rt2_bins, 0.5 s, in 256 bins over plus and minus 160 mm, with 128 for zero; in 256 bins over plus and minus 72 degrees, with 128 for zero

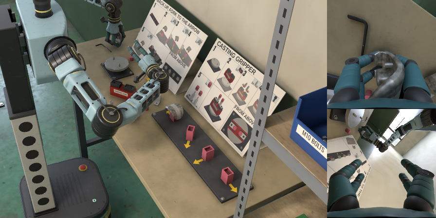R 410 -95 1090, -1 100 1, -64 -1 77, 83, tips 19 -50 131, 19 50 131, -19 50 131, -19 -50 131. L 413 295 898, 0 0 -100, 85 53 0, 0, tips 19 8 126, 19 -7 126, -19 -6 126, -19 5 126. Base. Camera -111 -1570 2116, 30 70 -65, 93 -37 3

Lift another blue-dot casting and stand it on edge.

0 128 128 128 128 128 128 65 128 128 128 128 128 128 128 128 128 128 128 128 132 131 128 128 128 128 211 128 146 133 128 104 137 128 104 136 128 153 138 128 128 128
